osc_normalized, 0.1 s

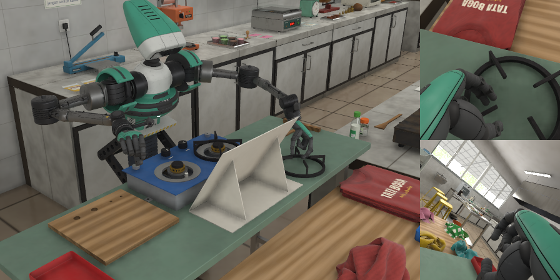R 560 -503 218, 64 -30 -71, 64 -30 71, 18, tips 17 24 107, 17 70 108, 6 44 74, -10 40 66, -22 39 59. L 701 211 38, 4 -54 -84, -75 -57 33, 33, tips 15 -23 125, 23 -71 125, 6 -71 125, -10 -40 66, -21 -39 60. Base. Camera 1595 -1370 872, -60 69 -40, 76 66 0

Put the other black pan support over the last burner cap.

[0.000, 0.000, 0.000, 0.000, 0.000, 0.000, 0.61, 0.000, 0.000, 0.000, 0.000, 0.000, 0.000, 0.000, 0.000, 0.000, 0.000, 0.000, 0.000, 0.000, 0.000, 0.000, 0.000, 0.000, 0.000, 0.000, 0.000, 0.000, 0.54, 0.000, -0.019, 0.000, 0.000, 0.016, 0.000, 0.000, 0.016, 0.000, 0.000, 0.000, 0.000, 0.000, 0.000, 0.000, 0.000, 0.000, 0.000]
